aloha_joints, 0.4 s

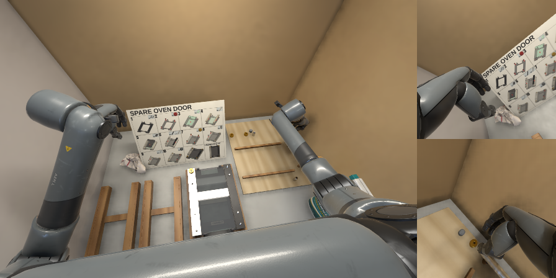R joints 18 32 -11 68 -3 -76 84, 575 -514 57, 0 0 -100, 26 -97 0, 30, tips 17 23 124, 26 70 125, 6 70 125, -13 40 67. L joints 7 31 -10 135 20 -97 29, 499 241 284, 0 0 -100, -100 1 0, 35, tips 17 -21 123, 26 -72 125, 6 -73 125, -13 -40 66. Torso joints 796. Base. Camera 121 -10 710, 57 -8 -82, -14 -99 0
[0.130, 0.535, -0.170, 2.350, 0.344, -1.699, 0.509, 0.36, 0.017, -0.021, 0.123, 0.026, -0.072, 0.125, 0.006, -0.073, 0.125, -0.013, -0.040, 0.066, 0.310, 0.553, -0.184, 1.181, -0.046, -1.330, 1.468, 0.31, 0.017, 0.023, 0.124, 0.026, 0.070, 0.125, 0.006, 0.070, 0.125, -0.013, 0.040, 0.067, 0.796, 0.000, 0.000, 0.000]

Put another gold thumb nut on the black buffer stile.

[0.130, 0.535, -0.170, 2.349, 0.344, -1.699, 0.509, 0.36, 0.017, -0.021, 0.123, 0.026, -0.073, 0.124, 0.006, -0.073, 0.124, -0.013, -0.040, 0.066, 0.323, 0.537, -0.203, 1.112, -0.061, -1.276, 1.491, 0.31, 0.017, 0.023, 0.124, 0.026, 0.070, 0.125, 0.006, 0.070, 0.125, -0.013, 0.040, 0.067, 0.796, 0.000, 0.000, 0.000]
